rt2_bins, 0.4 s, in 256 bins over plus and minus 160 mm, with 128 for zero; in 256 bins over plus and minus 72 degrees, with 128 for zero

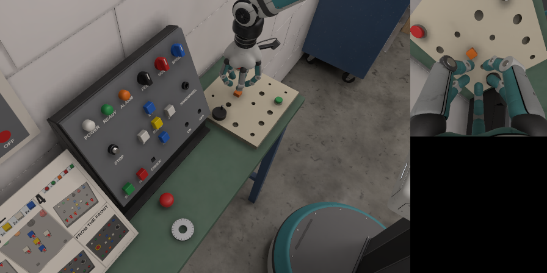R 646 9 89, 0 0 -100, 2 100 0, 34, tips 0 -25 147, 24 -8 146, 15 20 147, -15 21 146, -24 -8 147. Base. Camera 341 665 831, 30 -47 -83, -82 -58 4

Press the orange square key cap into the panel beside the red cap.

0 132 114 106 128 128 128 200 128 128 128 128 128 128 128 128 128 128 128 128 128 128 128 128 128 128
